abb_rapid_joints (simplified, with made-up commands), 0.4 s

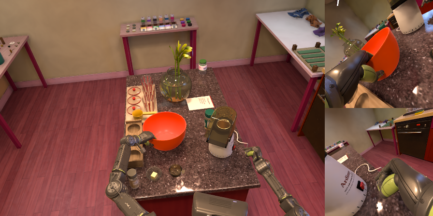R joints 61 30 -62 69 29 -34 107, 739 -140 986, 49 68 -54, 81 -59 -1, 0, tips 21 44 80, 17 48 125, 6 44 75, -10 40 66, -23 39 60. L joints 70 58 -56 57 110 -54 -48, 640 428 1035, 28 -17 -94, -80 50 -33, 0, tips 19 -41 123, 25 -55 124, 5 -52 126, -12 -52 120, -27 -54 110. Torso joints 451. Base. Camera -341 29 2267, 71 23 -66, 24 -97 -7
T_ROB_R: MoveAbsJ [61.0,29.6,-61.5,68.8,28.9,-34.0,106.9], v10, fine, tool0;
T_ROB_R: g_MoveTo 0.0;
T_ROB_R: Set_thumb [20.9,43.8,80.3];
T_ROB_R: Set_index [17.2,47.8,124.5];
T_ROB_R: Set_middle [5.8,43.5,74.5];
T_ROB_R: Set_ring [-10.4,40.4,65.8];
T_ROB_R: Set_little [-22.6,39.1,60.1];
T_ROB_L: MoveAbsJ [69.6,57.6,-56.2,56.6,110.5,-53.8,-48.3], v10, fine, tool0;
T_ROB_L: g_MoveTo 0.0;
T_ROB_L: Set_thumb [18.8,-41.2,123.1];
T_ROB_L: Set_index [24.8,-55.3,123.6];
T_ROB_L: Set_middle [5.4,-51.9,125.5];
T_ROB_L: Set_ring [-11.7,-51.8,120.5];
T_ROB_L: Set_little [-27.4,-54.1,109.7];
Set_torso [451.0];
Set_base [0.0,0.0,0.0];

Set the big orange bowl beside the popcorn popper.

T_ROB_R: MoveAbsJ [61.0,29.7,-61.5,68.9,28.8,-34.1,106.9], v10, fine, tool0;
T_ROB_R: Set_thumb [20.9,43.7,80.0];
T_ROB_R: Set_index [17.1,47.9,124.8];
T_ROB_R: Set_middle [5.8,43.4,74.7];
T_ROB_R: Set_ring [-10.4,40.4,65.7];
T_ROB_R: Set_little [-22.2,38.6,60.7];
T_ROB_L: MoveAbsJ [69.4,58.2,-55.8,58.0,110.3,-52.7,-48.4], v20, fine, tool0;
T_ROB_L: Set_thumb [17.7,-75.6,102.9];
T_ROB_L: Set_index [20.3,-39.9,115.6];
T_ROB_L: Set_middle [5.2,-38.3,117.3];
T_ROB_L: Set_ring [-11.7,-49.5,119.9];
T_ROB_L: Set_little [-26.4,-51.1,108.7];
Set_base [0.2,-0.1,0.0];
